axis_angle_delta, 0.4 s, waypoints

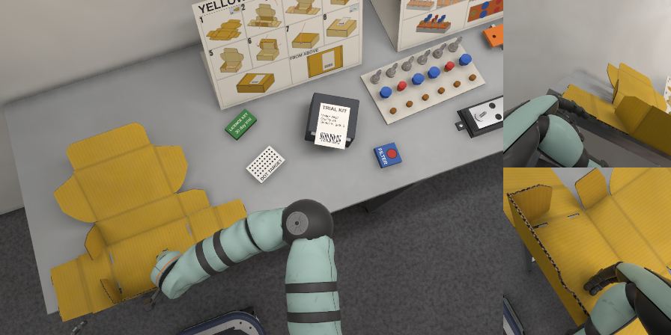R 376 -48 877, -38 -2 -92, 90 22 -38, 66, tips 13 -5 104, 16 73 105, 4 74 104. L 306 180 850, 41 -88 -24, -91 -41 -4, 44, tips 13 2 105, 17 -81 105, 5 -27 72. Base. Camera 281 -213 1932, 26 -9 -96, -34 -94 0

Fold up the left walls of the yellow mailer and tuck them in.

right position: -0.2 -0.1 -0.8; rotation: -0.15 0.99 0.08 1.5; gripper: 7.0; thumb: 0.0 0.1 0.0; index: 0.2 0.7 0.0; middle: 0.0 0.3 0.1
left position: 2.4 -3.0 -2.7; rotation: -0.03 0.90 0.43 0.2; gripper: 4.3; thumb: 0.0 0.0 0.0; middle: 0.0 -0.1 -0.1
base: 0.0 0.0 0.0
